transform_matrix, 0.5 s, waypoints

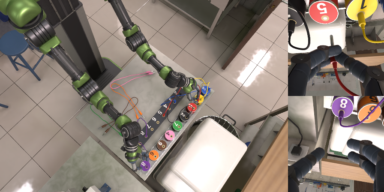R 837 -340 222, 53 -2 -85, -24 96 -17, 36, tips 0 -27 146, 12 26 147, -12 26 146. L 842 165 169, 69 -3 -72, 16 98 11, 0, tips 0 7 144, 12 0 143, -12 -14 148. Base. Camera 855 -362 1369, -21 26 -94, 76 65 1
right matrix: -0.812 -0.240 0.532 0.837 -0.295 0.955 -0.020 -0.340 -0.504 -0.173 -0.846 0.222; gripper: 0.036; thumb: 0.000 -0.027 0.146; index: 0.012 0.026 0.147; middle: -0.012 0.026 0.146
left matrix: -0.707 0.157 0.690 0.842 0.188 0.982 -0.031 0.165 -0.682 0.108 -0.723 0.169; gripper: 0.000; thumb: 0.000 0.007 0.144; index: 0.012 0.000 0.143; middle: -0.012 -0.014 0.148
base: 0.000 0.000 0.000

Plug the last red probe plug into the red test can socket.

right middle: -0.012 0.026 0.147
left matrix: -0.746 0.249 0.617 0.846 0.318 0.948 0.002 0.162 -0.585 0.198 -0.787 0.130; thumb: 0.000 -0.001 0.140; index: 0.012 0.001 0.144; middle: -0.012 -0.001 0.143
